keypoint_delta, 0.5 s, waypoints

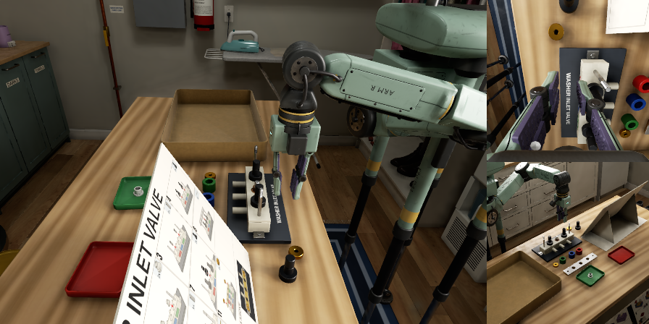R 104 375 524, 0 100 -1, -100 0 -3, 24. Base. Camera 1383, 2 52 85, 100 -4 0

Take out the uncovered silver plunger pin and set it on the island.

R451511583500500503500500503
